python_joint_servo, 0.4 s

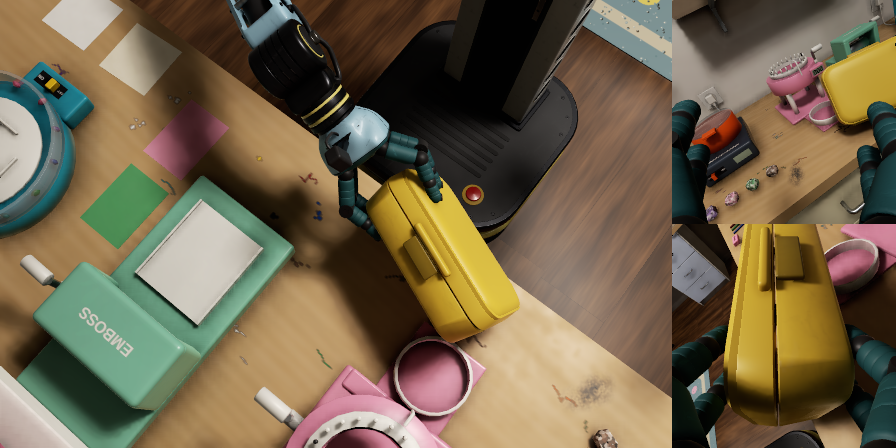R joints 45 28 -64 102 -100 43 -88, 442 108 124, 10 86 -49, 78 -37 -50, 68, tips 19 -41 130, 19 43 131, -19 43 131, -19 -41 131. L joints -38 0 72 128 120 -77 -5, 277 430 224, 93 -37 -7, -36 -83 -43, 112, tips 19 66 131, 19 -66 131, -19 -66 131, -19 66 131. Torso joints 633. Camera 688 220 902, -21 -20 -96, -63 78 -2
right.servo_j([0.780, 0.484, -1.122, 1.776, -1.747, 0.744, -1.530])
right.gripper.move(0.068)
right.move_thumb(0.019, -0.041, 0.130)
right.move_index(0.019, 0.043, 0.131)
right.move_middle(-0.019, 0.043, 0.131)
right.move_ring(-0.019, -0.041, 0.131)
left.servo_j([-0.671, 0.006, 1.258, 2.225, 2.088, -1.336, -0.084])
left.gripper.move(0.112)
left.move_thumb(0.019, 0.066, 0.131)
left.move_index(0.019, -0.066, 0.131)
left.move_middle(-0.019, -0.066, 0.131)
left.move_ring(-0.019, 0.066, 0.131)
torso.move(0.633)

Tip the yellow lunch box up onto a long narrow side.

right.servo_j([0.859, 0.373, -1.146, 1.599, -1.631, 0.826, -1.967])
right.gripper.move(0.053)
right.move_thumb(0.019, -0.012, 0.125)
right.move_index(0.019, 0.001, 0.121)
right.move_middle(-0.019, 0.002, 0.122)
right.move_ring(-0.019, -0.002, 0.122)
left.servo_j([-0.671, 0.005, 1.259, 2.225, 2.090, -1.338, -0.086])
